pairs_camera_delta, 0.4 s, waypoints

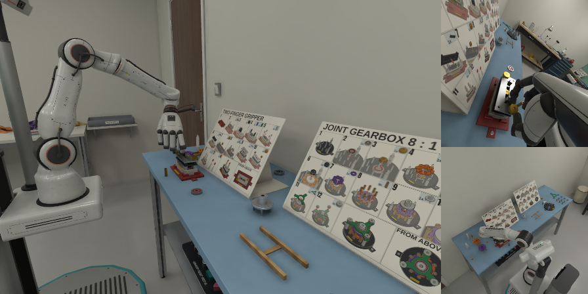R -200 35 1076, -1 97 22, 19 22 -96, 1, tips 13 49 154, 37 80 157, 9 63 99, -14 59 88, -30 57 79. Base. Camera 387, -1 -96 -26

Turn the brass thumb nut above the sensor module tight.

position x=+1 y=+0 z=+1 rotation rx=+0.0 ry=-0.2 rz=+0.0 grip=-1 thumb thumb_x=+14 thumb_y=+3 thumb_z=-3 index index_x=-9 index_y=-4 index_z=-4 middle middle_x=+0 middle_y=+0 middle_z=+0 little little_x=+0 little_y=+0 little_z=+0 | base forward=+0 left=+0 turn_left=+0.0
